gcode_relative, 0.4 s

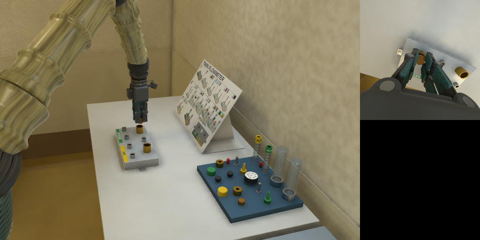R 804 88 107, 0 0 -100, -47 -88 0, 18. Base. Camera -102 -822 743, 71 54 -45, 62 -78 3

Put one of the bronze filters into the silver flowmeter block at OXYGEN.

G91 G1 X-5.0 Y0.5 Z-15.7 A0.0 B0.0 C0.0 S14.3
